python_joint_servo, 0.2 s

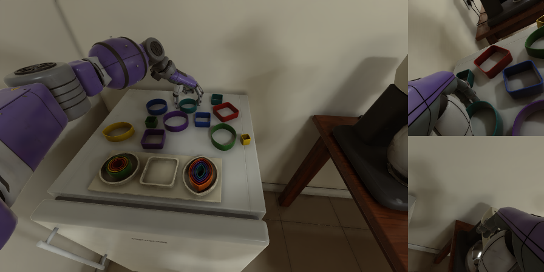R joints 149 45 -60 96 -94 115 -131, 468 -201 426, 0 0 -100, 100 0 0, 96, tips 15 -12 123, 21 106 124, 4 106 125, -13 107 122. L joints 109 47 -78 50 110 -61 -51, 657 335 24, 0 0 -100, -70 71 0, 66, tips 15 -4 124, 24 -85 125, 7 -85 125, -10 -40 66. Torso joints 369. Base. Head 26 45. Camera 177 35 401, 64 31 -70, 44 -90 0
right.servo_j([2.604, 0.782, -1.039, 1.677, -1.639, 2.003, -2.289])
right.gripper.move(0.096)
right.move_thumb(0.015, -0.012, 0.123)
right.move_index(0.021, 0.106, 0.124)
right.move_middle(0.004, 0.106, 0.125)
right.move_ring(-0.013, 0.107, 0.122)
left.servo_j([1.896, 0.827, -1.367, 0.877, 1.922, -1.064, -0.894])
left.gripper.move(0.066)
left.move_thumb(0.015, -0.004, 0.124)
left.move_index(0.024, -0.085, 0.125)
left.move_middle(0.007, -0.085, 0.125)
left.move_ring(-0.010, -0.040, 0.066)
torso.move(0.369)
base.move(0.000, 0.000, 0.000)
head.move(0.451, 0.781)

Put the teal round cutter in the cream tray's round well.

left.servo_j([1.906, 0.830, -1.367, 0.884, 1.917, -1.073, -0.884])
left.gripper.move(0.050)
left.move_thumb(0.016, -0.015, 0.124)
left.move_index(0.023, -0.081, 0.125)
left.move_middle(0.007, -0.084, 0.125)
left.move_ring(-0.010, -0.040, 0.063)
head.move(0.453, 0.781)
